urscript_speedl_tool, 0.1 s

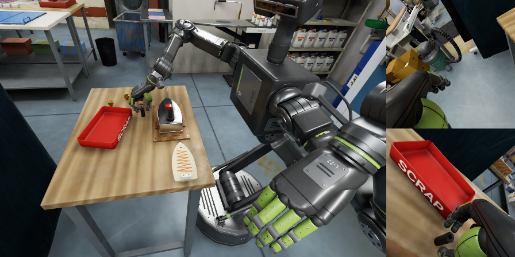R -204 514 720, -1 100 2, -98 0 -19, 33, tips 15 23 125, 24 71 125, 6 71 125, -10 40 66, -21 39 60. L 164 308 154, -1 100 0, 89 1 45, 96, tips 15 12 123, 21 -106 124, 4 -106 125, -13 -107 122, -28 -104 102. Base. Camera 1406, 4 65 76, 100 -6 0

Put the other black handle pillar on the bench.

speedl(in_tool([0.008, -0.004, -0.145, 0.00, 0.00, 0.00]), a=5) # right
rq_move(168) # right
set_thumb([0.000, 0.000, 0.000]) # right
set_index([0.000, 0.000, 0.000]) # right
set_middle([0.000, 0.000, 0.000]) # right
set_ring([0.000, 0.000, 0.000]) # right
set_little([0.000, 0.000, 0.000]) # right
speedl(in_tool([0.000, 0.000, 0.000, 0.00, 0.00, 0.00]), a=5) # left
rq_move(0) # left
set_thumb([0.000, 0.000, 0.000]) # left
set_index([0.000, 0.000, 0.000]) # left
set_middle([0.000, 0.000, 0.000]) # left
set_ring([0.000, 0.000, 0.000]) # left
set_little([0.000, 0.000, 0.000]) # left
set_base([0.000, 0.000, 0.00])
